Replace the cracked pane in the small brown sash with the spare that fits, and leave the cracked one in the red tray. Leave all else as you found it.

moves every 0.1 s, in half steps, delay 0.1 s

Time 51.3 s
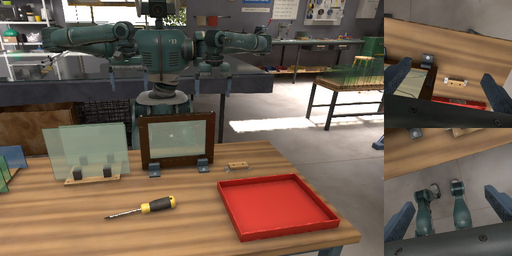C524 R441564483500600500401500488110e369519500 L522570484499600500599501512110e578524533

hold
R500494500 L500494500
R500482500e500482500 L500482500e500482500
R500468500e500466500 L500468500e500466500
R500464500e500462500 L500464500e500462500
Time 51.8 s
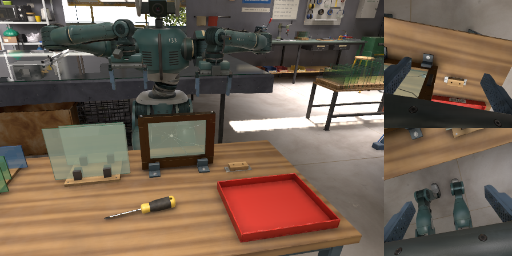C524 R441560483500600500401500488110e369515500 L522566484499600500599501512110e578521533

R500476500e500474500 L500476500e500474500
R500490500 L500490500
hold
hold
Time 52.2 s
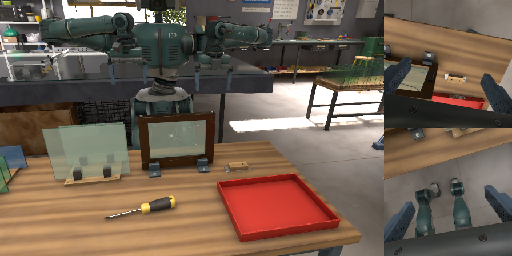C524 R441557483500600500401500488110e369511500 L522563484499600500599501512110e578517533

hold
hold
B505501501
B516504503
B531507506
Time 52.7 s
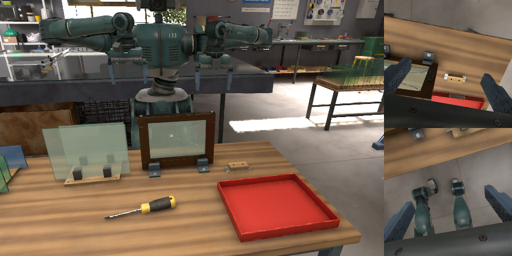C524 R442557482500600500401500488110e370512497 L523563482499600500599501512110e579517531

B544510508
B554512510
B558513510
B558513510
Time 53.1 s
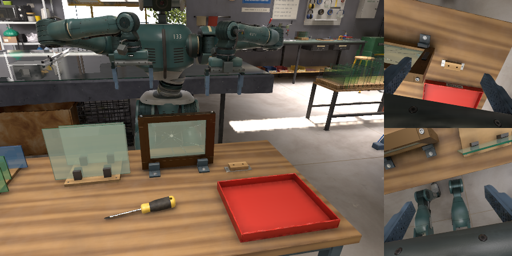C524 R451557463500600500401500485110e377512481 L532563466499600500599501515110e586517519

B552512510
B544511509
B531508506
B517504503
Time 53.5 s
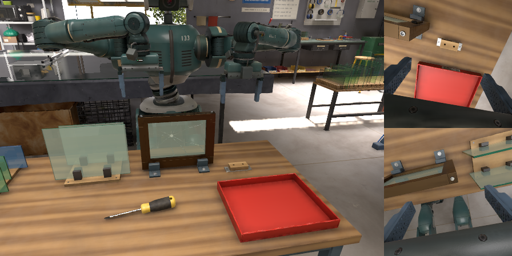C524 R463557441500600501402500482110e390512454 L544563446499600500598501517110e597517498

hold
hold
hold
hold
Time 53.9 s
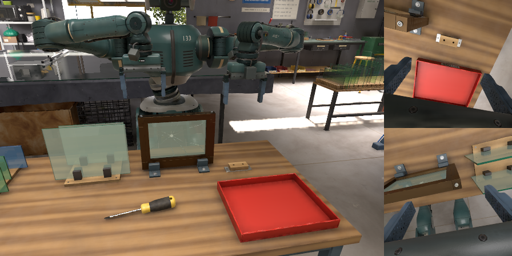C524 R463557440500600500402500482110e390512452 L544563446499600500598501518110e597517497

hold
hold
hold
R502506492500506500500 L492494498499500503500
R502516482500514500493 L482486495498498508490
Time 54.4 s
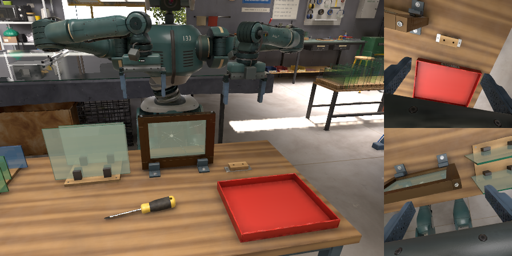C524 R463557440500600500402500482110e390512453 L544563445499600500598501518110e597517497

R503530465500528500500 L465472490495496518500
R506544446500542500485 L450460485493496526479
R508560428500556500500 L429446479491496534500
R511572414500568500490 L417436475490494540484
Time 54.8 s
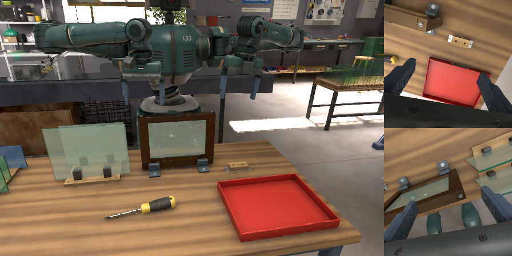C524 R464565431500600501400500507094e393516450 L536556443484599496597516520089e596517496

R511578407500574500500 L410428472489492543500
R512578404500576500489 L408424472489492545485e485492484
R512580404497576499500 L409424473489492545500
R512580404497576499490 L414426474488494544490
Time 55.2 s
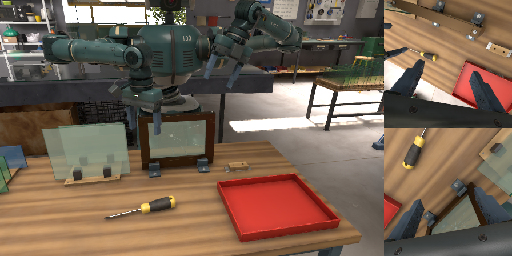C524 R466581411500600501418499557074e403524446 L517541437455588487585547523066e593515492

R512578404498574501500 L427436476489494538500
R512576409500570500496 L440448481492494532500
R509576430499556498500 L459466488495496522500
R506572451497540499500 L477478494497498514500
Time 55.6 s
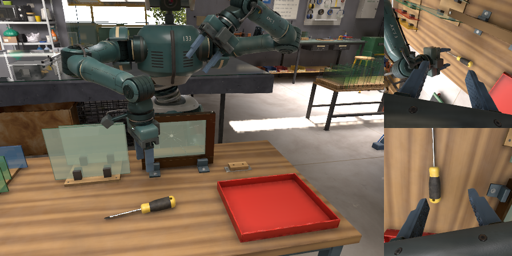C524 R468598392500600501458499591062e418533444 L502528433435573479570568522058e590517488

R504556473497522499500 L491490497
R503538491 L497498499498500501497
R502520499 L500500500500500500497
R500506500 L500500500
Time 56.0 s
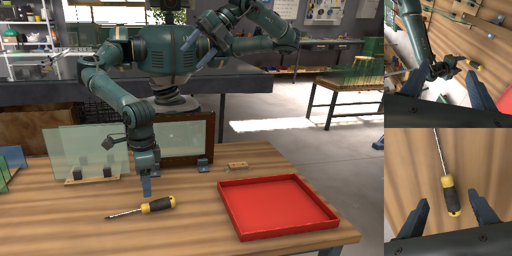C524 R469608387500600501471500596062e423538444 L500526432432570478567571522055e590517488

hold
hold
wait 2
R497512499
R497528499
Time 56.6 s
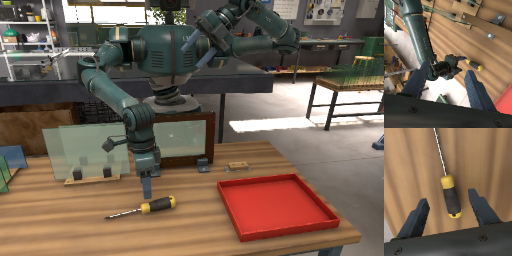C524 R469609387500600500470500595062e423539444 L500526432432570478567571522055e590517488

R496548500
R496558500
R496558500
R497552499
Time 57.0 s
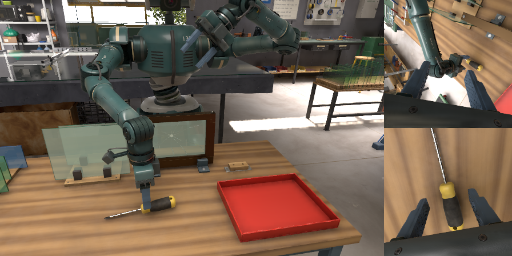C524 R468620387500600500470500595062e425545445 L500526432432570478567571522055e590517488

R499542498
R500532500
R500518500
hold
